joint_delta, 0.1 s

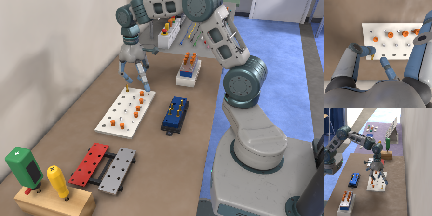R joints 62 -51 31 83 0 67 -60, 569 -233 105, -1 0 -100, 66 75 -1, 24, tips 0 -21 157, 124 0 138, 0 21 157, -124 0 138. Torso joints 582. Base. Camera 164 562 654, 26 -73 -63, -94 -33 -1

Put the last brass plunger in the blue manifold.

R449568584400506509478501t500499500i500500500m500501500r500500500 B500500500
